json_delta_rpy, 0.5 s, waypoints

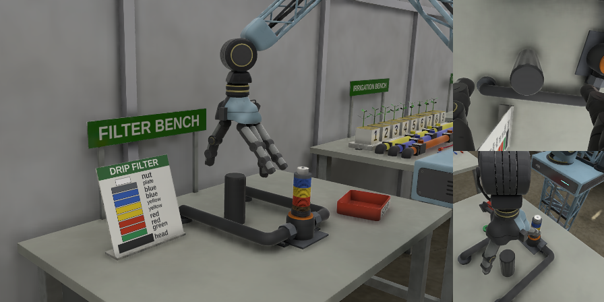R 619 278 162, 0 0 -100, -99 -14 0, 151, tips 0 -89 176, 30 122 159, 0 86 179, -30 124 157. Camera -202 1107 448, 70 -68 -21, -69 -72 1

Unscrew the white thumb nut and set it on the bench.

{"arm": {"position": {"x": -9.2, "y": -2.4, "z": 23.2}, "rotation": {"roll": 0.0, "pitch": 0.0, "yaw": -37.3}, "grip": 0.77, "thumb": {"thumb_x": 0.0, "thumb_y": 15.6, "thumb_z": -0.6}, "index": {"index_x": 0.0, "index_y": 3.0, "index_z": -2.8}, "middle": {"middle_x": 0.0, "middle_y": -20.3, "middle_z": -0.8}, "ring": {"ring_x": 0.0, "ring_y": 0.2, "ring_z": -0.1}}}
